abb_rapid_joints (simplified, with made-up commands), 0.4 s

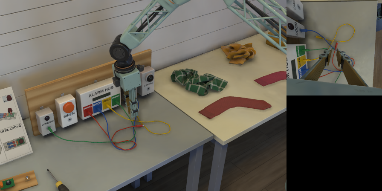R joints 57 52 88 -9 45 140, 466 -727 104, -14 1 -99, 17 99 -1, 23. Torso joints 203. Camera 1257 413 1127, -50 -66 -56, -80 59 1
MoveAbsJ [56.5,52.4,88.0,-8.9,45.0,139.7], v10, fine, tool0;
g_MoveTo 23.1;
Set_torso [202.8];

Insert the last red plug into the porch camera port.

MoveAbsJ [57.1,52.1,88.6,-7.0,45.4,144.0], v30, fine, tool0;
